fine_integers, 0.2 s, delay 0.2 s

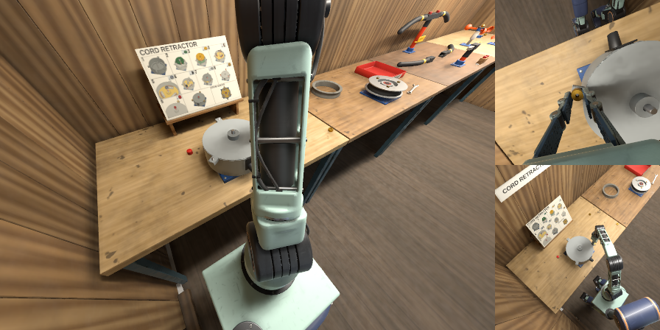R 424 -282 1004, 0 0 -100, 10 100 0, 26. Base. Camera -14 95 1461, 54 -34 -77, -52 -85 0
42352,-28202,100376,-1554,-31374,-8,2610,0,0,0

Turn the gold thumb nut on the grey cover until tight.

42266,-28149,100376,-1833,-31359,-8,4627,-6,-3,-1
